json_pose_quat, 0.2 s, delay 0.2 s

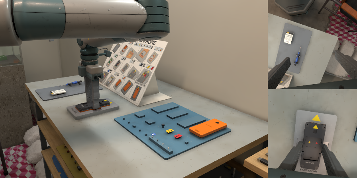R 505 -225 31, 1 -1 -100, -46 -89 0, 55. L 611 168 259, 0 0 -100, 0 100 0, 128. Base. Camera -183 -811 402, 82 47 -33, 50 -87 0
{"right": {"position": [0.505, -0.225, 0.031], "rotation": [0.002, 0.972, -0.235, 0.003], "gripper": 0.055}, "left": {"position": [0.611, 0.168, 0.259], "rotation": [0.000, 0.001, -1.000, 0.000], "gripper": 0.128}, "base": [0.000, 0.000, 0.000]}

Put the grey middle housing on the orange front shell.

{"right": {"position": [0.505, -0.225, 0.025], "rotation": [0.000, 0.972, -0.235, 0.002], "gripper": 0.045}, "left": {"position": [0.612, 0.167, 0.259]}}
